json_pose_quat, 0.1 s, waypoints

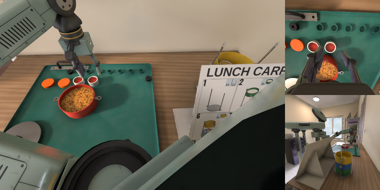R 644 -61 83, -1 0 -100, -50 -87 0, 56. Base. Head -33 55. Camera 217 -39 438, 48 -31 -82, -54 -84 0
{"arm": {"position": [0.644, -0.061, 0.083], "rotation": [0.001, 0.966, -0.258, -0.003], "gripper": 0.056}, "base": [0.000, 0.000, 0.000], "head": [-0.576, 0.958]}

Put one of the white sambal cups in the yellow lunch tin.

{"arm": {"position": [0.649, -0.055, 0.079], "rotation": [0.001, 0.968, -0.252, -0.001]}, "head": [-0.572, 0.957]}
